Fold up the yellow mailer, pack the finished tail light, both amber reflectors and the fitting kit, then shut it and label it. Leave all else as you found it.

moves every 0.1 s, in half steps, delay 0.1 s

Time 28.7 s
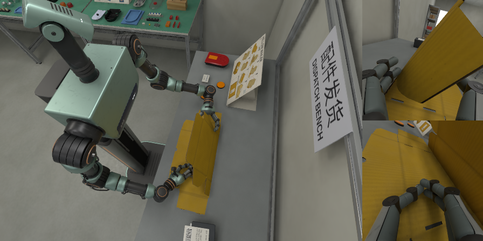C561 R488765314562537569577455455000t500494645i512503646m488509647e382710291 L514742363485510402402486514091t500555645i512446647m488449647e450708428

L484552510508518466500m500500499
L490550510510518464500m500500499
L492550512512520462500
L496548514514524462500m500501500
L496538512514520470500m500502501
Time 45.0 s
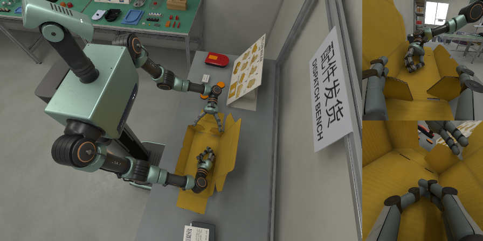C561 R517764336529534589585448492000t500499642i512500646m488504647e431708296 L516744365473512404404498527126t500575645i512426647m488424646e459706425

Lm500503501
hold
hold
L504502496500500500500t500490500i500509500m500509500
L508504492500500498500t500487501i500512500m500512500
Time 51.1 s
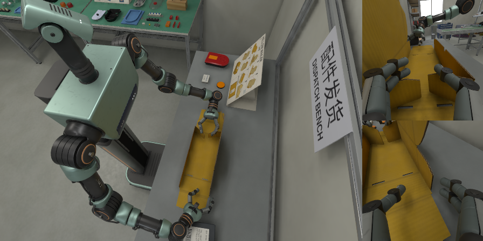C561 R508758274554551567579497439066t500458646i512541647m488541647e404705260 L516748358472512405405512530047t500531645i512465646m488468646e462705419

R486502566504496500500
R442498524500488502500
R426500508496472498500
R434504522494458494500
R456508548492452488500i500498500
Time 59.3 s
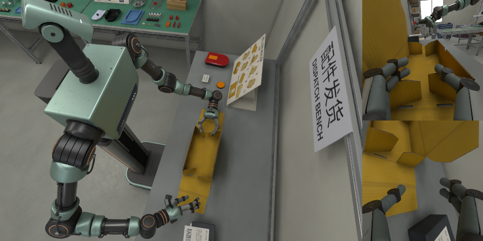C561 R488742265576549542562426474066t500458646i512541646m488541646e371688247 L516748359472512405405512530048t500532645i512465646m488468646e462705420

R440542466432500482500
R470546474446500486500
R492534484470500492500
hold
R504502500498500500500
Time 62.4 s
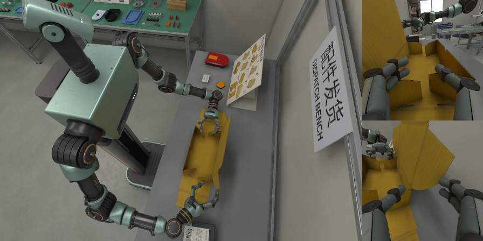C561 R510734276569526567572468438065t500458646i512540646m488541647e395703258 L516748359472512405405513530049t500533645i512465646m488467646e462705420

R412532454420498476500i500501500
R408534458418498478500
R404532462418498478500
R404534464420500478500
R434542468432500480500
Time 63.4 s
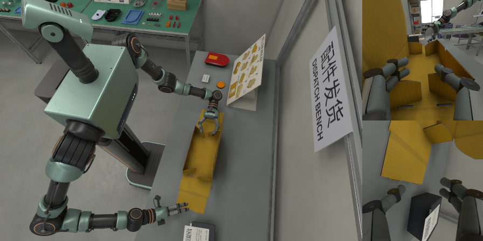C561 R477752257583553519552415512066t500458646i512541646m488541646e360682249 L516748359472512405405512530049t500532645i512465646m488467646e462705420

hold
R516488520524500508500
R528476538548500514500
R536470548560500518500
R536470550562500518500
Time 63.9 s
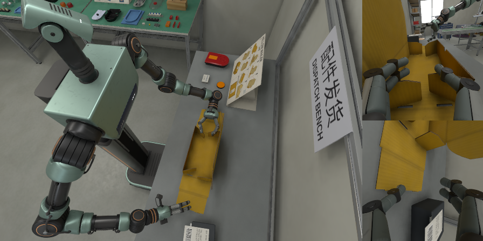C561 R480749262579553530557418494066t500458646i512541646m488541646e362683248 L516748359472512405405512530049t500532645i512465646m488467646e462705420

R536470550562500518500
R534470550562498520500
R534474544556496520500
R536476542554494520500
R542474546556492522500
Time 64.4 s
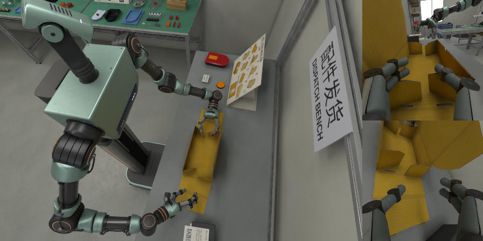C561 R488742274570542557569442457066t500458646i512541646m488541646e371691250 L516748359472512405405512530049t500532645i512465646m488467646e462705420

R544472550560490524500
R542474548558490524500
R540478540550492520500
R548484516532500512500
R556490492514508502500
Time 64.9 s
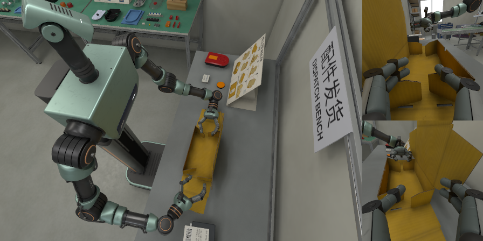C561 R498735286559522578580481444066t500458646i512541646m488541646e388702259 L516748359472512405405512530049t500532645i512465646m488467646e462705420

R562492480504510498500
R562494478502512498500
R564494478500512498500
R554496476496512498500
R512504468474508492500
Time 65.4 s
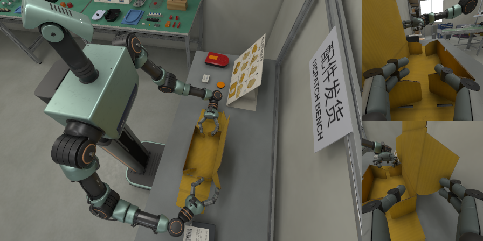C561 R513733280566517573575483436065t500458646i512540646m488540646e400705262 L516748359472512405405513530050t500532645i512465646m488466646e462705420

R464518460450504486500
R428528454430500480500i500503501
R414530454422498478500i500501500
R404532454416498476500
R400534458416498476500
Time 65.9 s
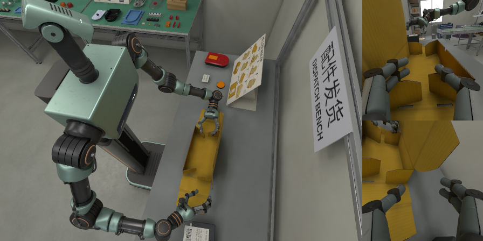C561 R500739269572541556568442454066t500458646i512541647m488541646e386698253 L516748359472512405405512530049t500532645i512465646m488467646e462705420

R398532464420500478500
R400534466422500478500
R432542470434500482500
R464550472444500486500
R490534484468500492500
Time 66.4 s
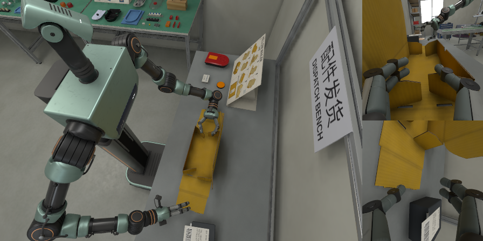C561 R478749258581553525554416504066t500458646i512541646m488541646e362679244 L516748359472512405405512530049t500532645i512465646m488466646e462705420

R500514496488500496500
R504504500498500500500
R502502500
hold
hold
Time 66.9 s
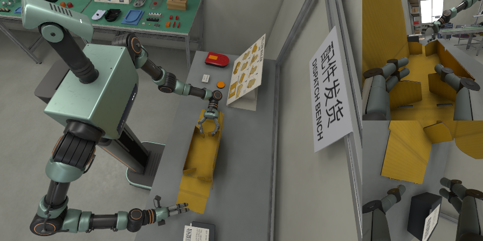C561 R477752257583553519552415512066t500458646i512541646m488541646e360682249 L516748359472512405405512530049t500532645i512465646m488467646e462705420

R516486520524500508500
R530476538548500514500
R538468550562500518500
R534470550562500520500
R534470550562500520500
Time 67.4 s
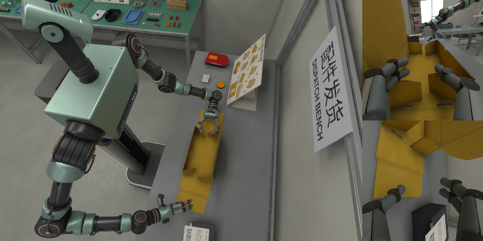C561 R482747264578552536559421485066t500458646i512541646m488541646e364684247 L516748359472512405405512530049t500532645i512465646m488467646e462705420

R534472550560500518500
R536474548558496518500
R538474544554494520500
R542474544556492522500
R544474548560490524500
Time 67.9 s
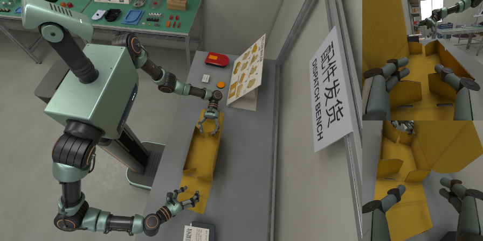C561 R490740277568539562572449453066t500458646i512541646m488541646e374693252 L516748359472512405405512530049t500532645i512465646m488467646e462705420

R542474550560490524500
R540478540550492520500
R550484516532500512500
R562490492514506504500
R566492478502510500500
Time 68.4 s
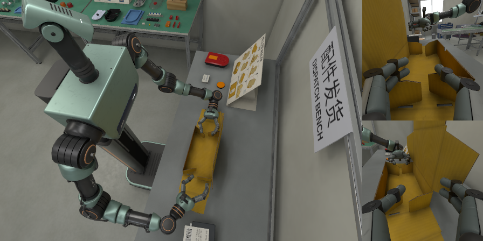C561 R501734285560520577580483442066t500458646i512541646m488541646e391704261 L516748359472512405405512530049t500532645i512465646m488467646e462705420

R570492474500512498500
R568492476502512498500
R560494476498512496500
R514506468474508490500
R462520462448502486500i500503501
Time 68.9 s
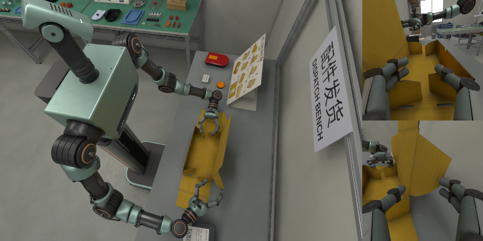C561 R517732278568518571573481435065t500458646i512539646m488541646e404705262 L516748359472512405405513530050t500532645i512465646m488466646e462705420

R422528454430500482500
R408530452420500478500
R400534456418500476500
R398532462420498476500
R396532466422498478500i500499500
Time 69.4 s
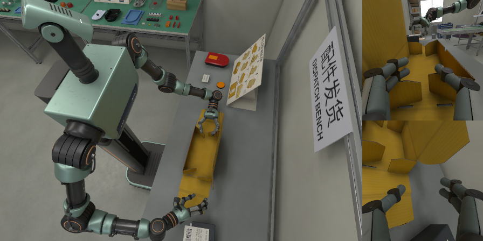C561 R496741266574545550565433463066t500458646i512542647m488541646e380695250 L516748359472512405405512530049t500532645i512465646m488467646e462705420

R398534468422498478500
R428542472432500482500
R464548474446500486500
R490534484468500492500
hold
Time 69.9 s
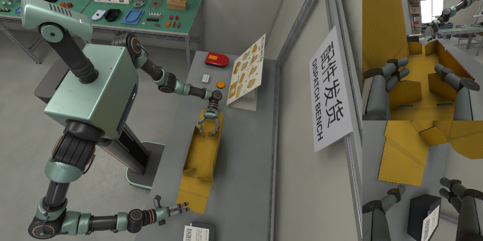C561 R478751257582553521552415510066t500458646i512541647m488541646e361681247 L516748359472512405405512530049t500532645i512465646m488466646e462705420

R502504498
R502502500
hold
R502502502
R504516506500502500500
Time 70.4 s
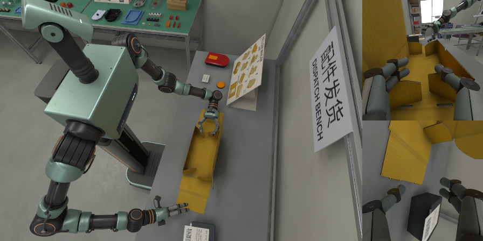C561 R477752257582553520552415512066t500458646i512541647m488541646e360682249 L516748359472512405405512530049t500532645i512465646m488466646e462705420

R504530508
R506532510
R506524508
R506516512
R506508516t500499500
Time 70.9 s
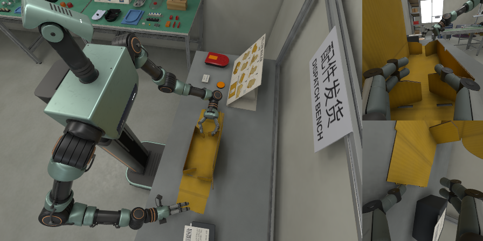C561 R478758258583553519552415512064t500460645i512541647m488541646e361688256 L516748359472512405405512530049t500532645i512465646m488466646e462705420

R508504516
R508502516t500495501
R508496518t500494501
R510488522504500498500t500493501
R510484522
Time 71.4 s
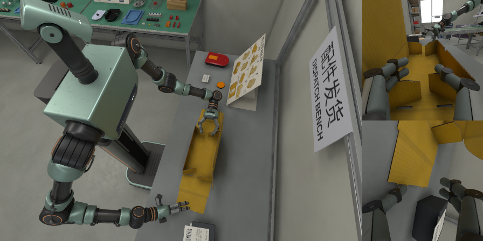C561 R478758259582554518552416514064t500460645i512541647m488541646e361689257 L516748358472512405405512530050t500532645i512465646m488466646e462705420

R508484518t500496501
R508482514
R508480514t500502501
R508478514t500505500
R508476514t500508500
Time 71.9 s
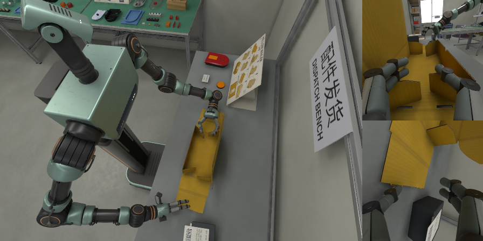C561 R478754261583553518552415514074t500450646i512541647m488541646e360687255 L516748359472512405405512530051t500533645i512465646m488465646e462705420

R510474516t500509500
R512472520t500510500
R512470524t500510500
R514466528t500510500
R518466532t500509500
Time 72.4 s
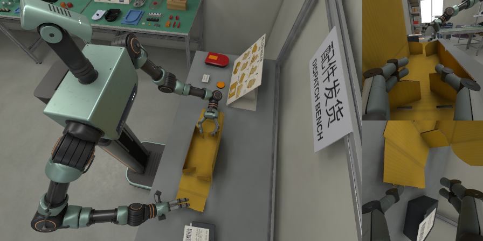C561 R478749262582554518552416515068t500456645i512541647m488541646e359684252 L516748358472512405405512530051t500533645i512465646m488465646e462705420

R520468534t500508500
R520470536
R522474538506502498500t500503501
R526488546514502504500t500500501
R526502550524506512500t500496502
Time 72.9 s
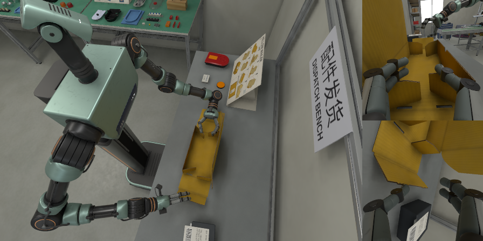C561 R481742269582554519553416513057t500467644i512541647m488541646e358684253 L516748359472512405405512530050t500533645i512465646m488465646e463705420

R526510540542518516500t500493502
R524510524556532520500t500495501
R518514510564540522500t500495500
R512518504566542520500
R504522492564544518500t500495500
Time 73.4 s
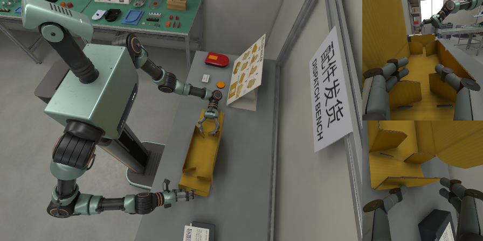C561 R486745276578557525563430466063t500461646i512541647m488541646e363693263 L516748359472512405405512530051t500533645i512465646m488465646e462705420

R496522478562544516500t500495500
R488526460558540512500
R482536448554538508500t500496499
R478550446546536506500
R478560454540534502500
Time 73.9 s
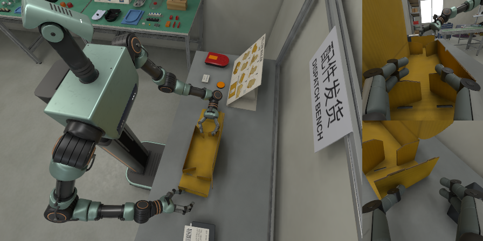C561 R483752267581553526548467419067t500457646i512541647m488541646e363691259 L516748359472512405405512530051t500533645i512465646m488465646e462705420

R486560474528528496500
R494554490516520494500
R498532500506510496500t500501500
R500512500t500502500
R502502500
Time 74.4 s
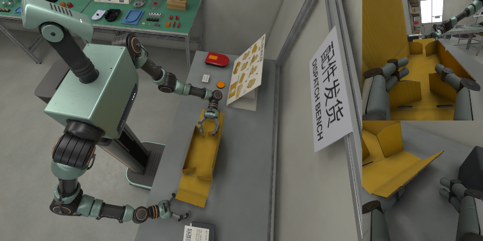C561 R480764262586546520532481407068t500456645i512541647m488541646e364695265 L516748359472512405405512530050t500533645i512465646m488466646e462705420

hold
hold
R502488516506504500500
R504474530514508502500 L496518504
R512462534524506502500
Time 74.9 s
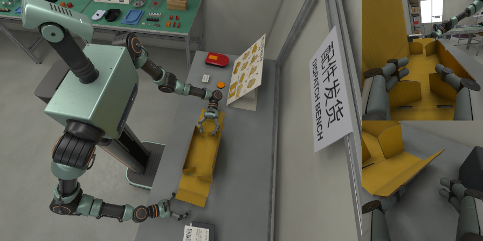C561 R480763264587546520530484406066t500457645i512541647m488541646e363695265 L516748359472512405405512530051t500533645i512465646m488466646e462705420

R520458530532500502500
R530458530536496504500t500499501 L498518504
R534460534536496508500
R536464538534494512500
R538468542534492514500t500496501
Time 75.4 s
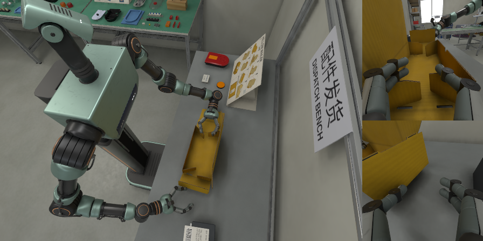C561 R485753272584543532530512405063t500461645i512541647m488541646e364695264 L516748359472512405405512530051t500533645i512465646m488465646e462705420

R538476546530492516500
R538482548526492518500t500495500
R536488548522494520500t500496500
R538490546522494522500
R540494546524496528500
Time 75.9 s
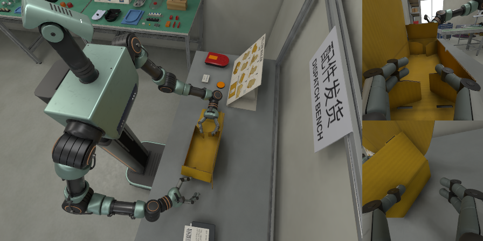C561 R493748283575545548532538414066t500458646i512541647m488541646e372700266 L516748359472512405405512530051t500533645i512465646m488465646e462705420

R542496546524500530500
R536490544520506528500
R526486546516512524500t500490501
R524488548506510514500t500484502
R526494548498506506500t500479503
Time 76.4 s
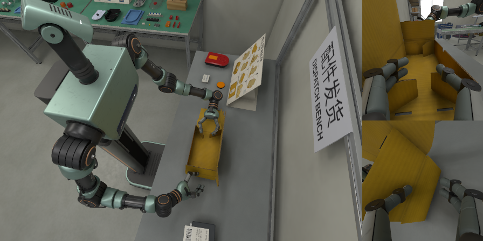C561 R500745292566552554518559421051t500472643i512541647m488541646e383707273 L516748358471513405405511530054t500535645i512465646m488463646e462705420

R526508544488498498500t500475503
R524520534480498494500t500478501 Lt500501500
R520520526476516502500t500480500
R518508522478534512500t500483500
R512500514484530512500
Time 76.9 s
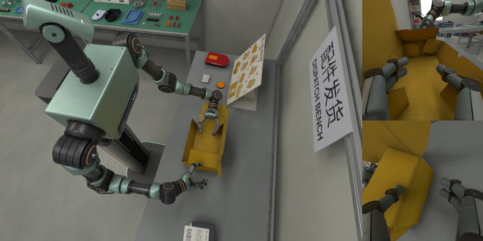C561 R505748299568559543513549414074t500450645i512541647m488541646e388711287 L516749359472514405405512530055t500536645i512465646m488462646e462705420

R504502506492514506500t500497500 L494508504498500508500
Rt500502500
Rt500505501
Rt500509501 L496508498
Rt500512501
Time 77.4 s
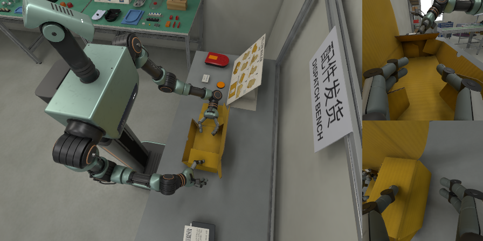C561 R507747300570563534502546411080t500444645i512541647m488541646e389711298 L516749359472514405405512530055t500536645i512465646m488462646e462705420

Rt500514501
R498506500t500514500
Rt500514500
Rt500513500
Rt500512500
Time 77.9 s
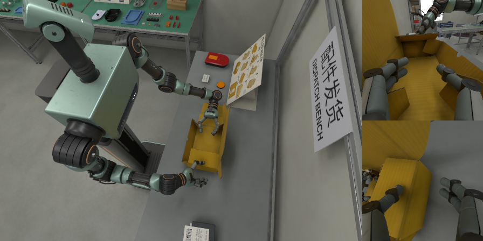C561 R507747300570562534502546411070t500454646i512541647m488541646e388711298 L516749359472514405405512530055t500536645i512465646m488462646e462705420

R498510498t500511499 L494508496 B500501500
R496510492t500510499 L494508492 B500503500
R494510484 L492508484 B500507500
R492510478 L490508480 B500511500
R492508478 L490508476 B500513500
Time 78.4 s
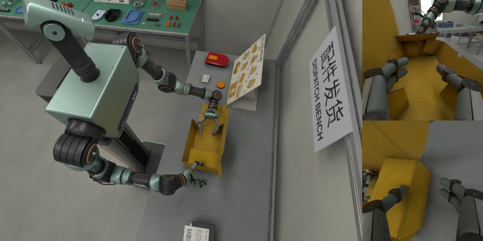C561 R507747300570562534502546411063t500461645i512541647m488541646e388711297 L516749359472514405405512529055t500536645i512465646m488462646e462706420

R492508480t500505500 L490508478 B500513500
R492508482t500503500 L490508480 B500511500
R494510484 L492508484 B501508500
Rt500499501
Rt500498501
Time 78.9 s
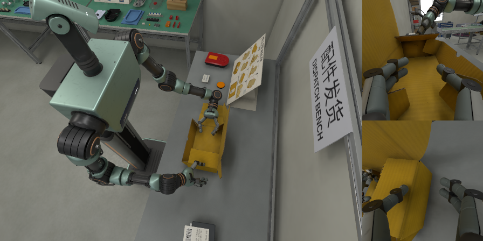C561 R507747301570562534502546411060t500463645i512541647m488541646e388710296 L516749360472514405405512530055t500536645i512465646m488463646e462706423

Rt500498501
Rt500497501
hold
Rt500498500
Rt500497500
hold
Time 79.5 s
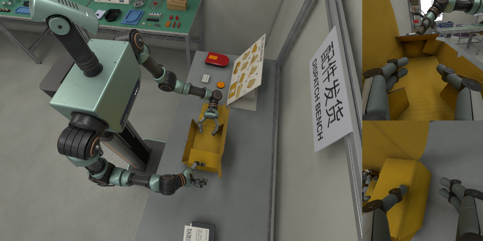C561 R507747300570563534502546411063t500460645i512541647m488541646e388710295 L516749359472514405405512530055t500536645i512465646m488463646e462706423

Rt500496501
hold
Rt500496501
R502496502500498500500 L500500502500500500500
R506490504498492500500t500495500 L500504502
R510484506496488500500 L500506500
R508478510t500497500
R508474514
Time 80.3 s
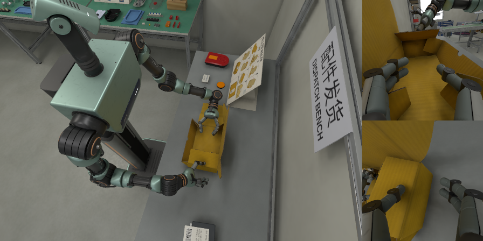C561 R508745300568563537506546411067t500457646i512541647m488541646e390711293 L517749359472515405405514530054t500536645i512465646m488464646e461707423

R512476522t500499500
R516486528
R518496532t500501500 L498504502
R516508530
R516516528
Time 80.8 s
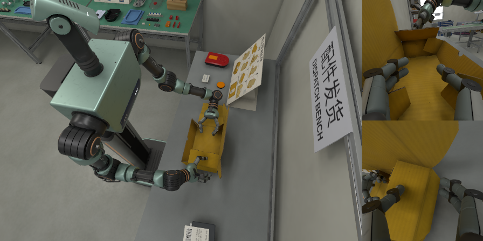C561 R511741306568563537507545411068t500456646i512541647m488541646e394712301 L517749359472515405405514530054t500536645i512465646m488464646e462707423

R514524524t500501500
R512528520498500500500
R508528516
R504522510
hold
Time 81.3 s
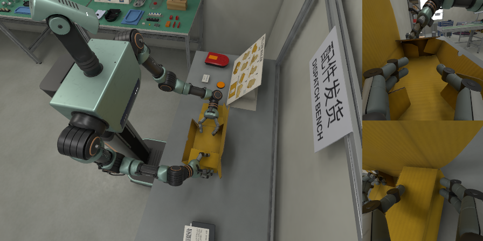C561 R514745311569562538508546411067t500457645i512541647m488541646e398712308 L517749359472515405405514530054t500536645i512465646m488464646e462706423

hold
Rt500501501
Rt500502501 L500498502t500502501i500498501m500500501
L498480504t500511502i500488502m500490502
R500516506 L500462508t500524501i500475501m500480501
